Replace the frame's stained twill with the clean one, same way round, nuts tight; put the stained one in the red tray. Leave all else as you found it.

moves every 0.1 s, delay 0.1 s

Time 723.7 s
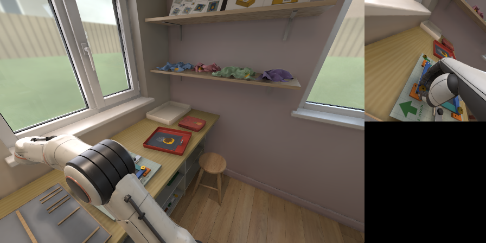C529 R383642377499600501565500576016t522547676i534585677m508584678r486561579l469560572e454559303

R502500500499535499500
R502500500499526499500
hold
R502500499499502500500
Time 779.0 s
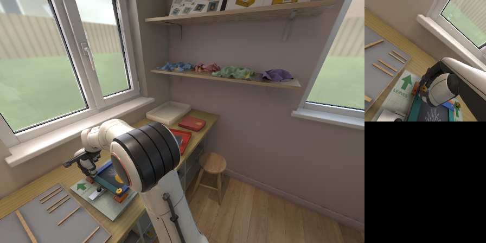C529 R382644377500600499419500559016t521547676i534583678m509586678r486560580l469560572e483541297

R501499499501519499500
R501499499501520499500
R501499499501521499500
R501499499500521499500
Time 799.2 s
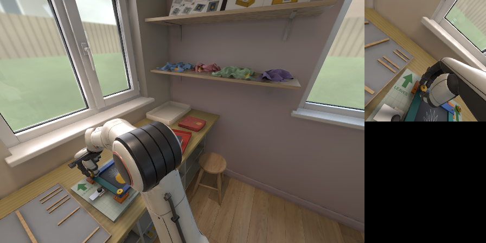C529 R383644376500600500411500546019t516548675i535586677m508588677r486559580l469559572e484542299

Rt503493500i499507500m500507500r500497504l500499502
Rt503494501m501505501r500498508l501497507
Rt503497501i499502501m501501501l501498504
Rt502499501r500500505l501498507
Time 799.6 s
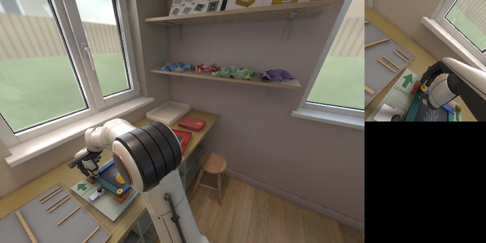C529 R383644376500600500411500546031t519541676i534593677m508594677r486557584l469558575e484542299

R500498500r500500503l501499506
R500497500r500500503
R500496500r500500503
R500496500500499500500r500500503l501500501
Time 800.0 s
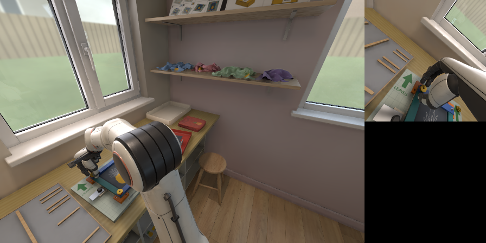C529 R383644376500600500411500546032t521540677i534593678m509593678r486557590l470556583e484542299

R501497500500492500500r500500503
R502499499500483500500l500500501
R501500500500478500500
R501499501500477501500
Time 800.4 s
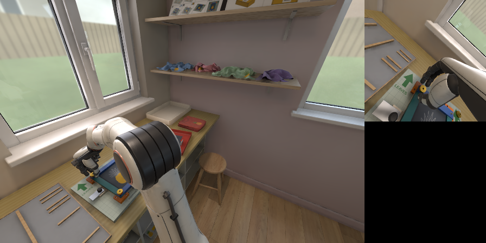C529 R383643376500600500406500535032t521540677i534593678m509593678r486557593l470555584e483542301

R501499500499474501500
R501499500499469500500
R501500500499464500500
R502500500499472500500
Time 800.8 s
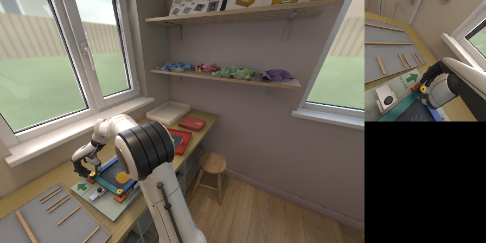C529 R383643376500600501400500494031t521540677i534593678m509593678r486557594l469555585e479546309

R502499500499487500500
hold
hold
R501501500i500498500m500499500
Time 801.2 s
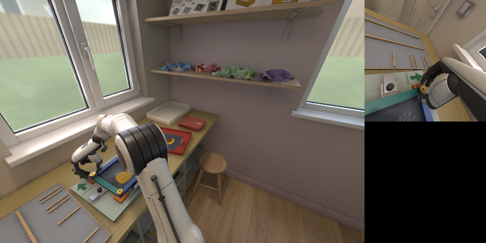C529 R383643376500600501405500469031t521540677i534593678m509593678r486557594l469556585e476551315

R501502500t501506500i500493500m500494500
R502503500t501512500m500488500
R502502499i500493500m500495500
R501501499t500505500i500494500
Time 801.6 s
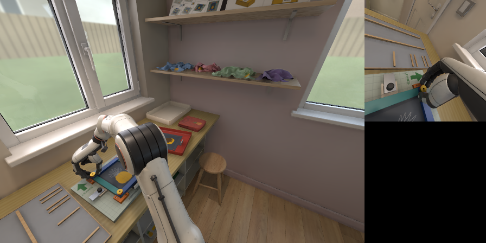C529 R383644376500600501405500469019t521547677i534586679m509587679r486557594l469555585e476551315

Rt500506498i499495499m500494498l501500499
Rt502517494i498491496m499488495r500500496l501501497
Rt503528489i497487494m499484493l501501496
R501501499499502500500r500500496
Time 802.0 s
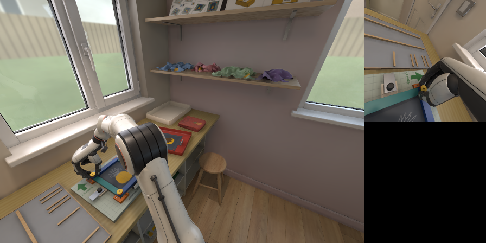C529 R383644376500600501405500469015t521548676i534583678m509585678r486557591l470556582e476551315

R501501499499511500500t503530489i497486495m499484493r500500496l501501496
R501501499500521501500t504531488m499483492r500500496
R501500499501526501500i497486495r500501496l501501497
R501500500501527500500t507532488r500501496l500501497
